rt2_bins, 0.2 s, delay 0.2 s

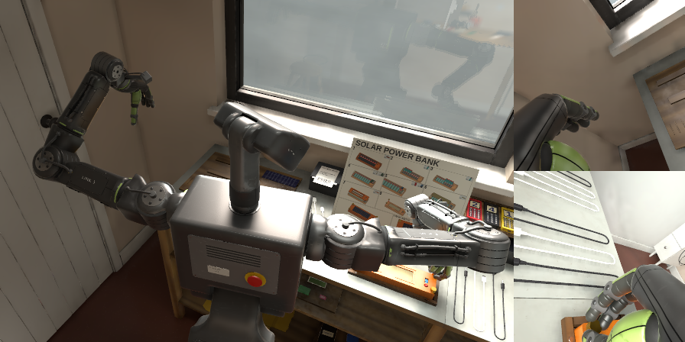R 288 -543 51, -4 -5 -100, -71 -70 7, 7, tips 17 38 124, 24 60 125, 6 60 126, -10 43 56, -22 42 51. L 400 445 395, 0 0 -100, -100 0 0, 96, tips 15 12 123, 21 -106 124, 4 -106 125, -13 -107 122, -28 -104 102. Base. Camera -556 -154 1006, 77 17 -62, 24 -97 3

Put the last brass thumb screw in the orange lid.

0 125 127 128 131 126 129 239 128 122 130 129 133 130 128 134 130 128 128 128 128 128 128 129 128 128 128 128 128 0 128 128 128 128 128 128 128 128 128 128 128 128 128 128 128 128 128 128
